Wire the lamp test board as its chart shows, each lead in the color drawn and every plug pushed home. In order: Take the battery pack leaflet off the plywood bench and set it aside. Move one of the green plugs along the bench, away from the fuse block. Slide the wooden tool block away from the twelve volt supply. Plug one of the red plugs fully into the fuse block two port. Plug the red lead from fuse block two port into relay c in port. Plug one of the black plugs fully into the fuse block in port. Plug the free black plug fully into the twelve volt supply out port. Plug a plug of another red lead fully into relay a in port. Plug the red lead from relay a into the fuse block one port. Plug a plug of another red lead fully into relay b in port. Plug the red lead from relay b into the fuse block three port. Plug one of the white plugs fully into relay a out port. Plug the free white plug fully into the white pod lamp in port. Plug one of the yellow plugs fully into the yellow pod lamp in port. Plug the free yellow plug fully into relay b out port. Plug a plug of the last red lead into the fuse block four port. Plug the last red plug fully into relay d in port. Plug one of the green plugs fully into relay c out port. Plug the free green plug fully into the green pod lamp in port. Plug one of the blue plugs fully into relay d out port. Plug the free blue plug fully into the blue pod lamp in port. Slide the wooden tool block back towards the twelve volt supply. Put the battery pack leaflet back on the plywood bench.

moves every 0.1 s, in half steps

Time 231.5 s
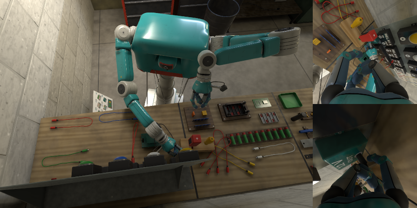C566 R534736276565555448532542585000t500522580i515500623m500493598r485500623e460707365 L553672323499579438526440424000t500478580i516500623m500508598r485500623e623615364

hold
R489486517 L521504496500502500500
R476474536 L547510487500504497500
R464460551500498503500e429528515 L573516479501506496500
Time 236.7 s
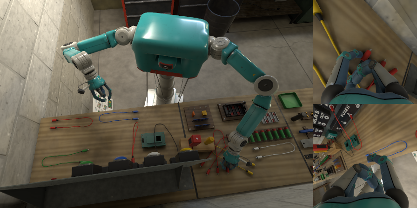C566 R437689341535579450479559578000t500522580i515500623m500493598r485500623e380685416 L605748258497580440496440420000t500478580i516500623m500508598r486500623e632663343

Lr498500501
hold
Lr499500500
Li499500499
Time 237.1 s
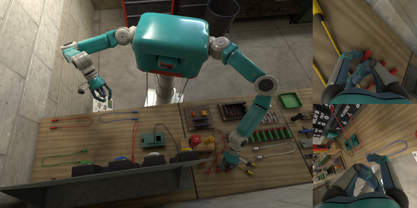C566 R437689340535579450479559578000t500522580i515500623m500493598r485500623e380685416 L605748258497580440496440420000t500478580i515500624m500508598r484500624e632663343

L501498501i486500495r515500494
Li484500493
Lr515500493
Lr517500491
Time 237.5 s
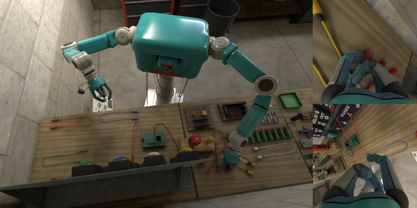C566 R437689340535579450479559578000t500522580i515500623m500493598r485500623e380685416 L605748258497580440496440420000t500478580i511500623m500508598r488500623e632663343

hold
hold
Li487500493
Lr515500491
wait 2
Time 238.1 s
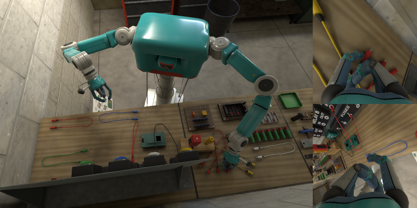C566 R437689340535579450479559578000t500522580i515500623m500493598r485500623e380685416 L605748258497580440496440420000t500478580i511500623m500508598r489500623e632663343

L500474503
L500446506497502500500
L499418516494510500500
L500404528493518501500
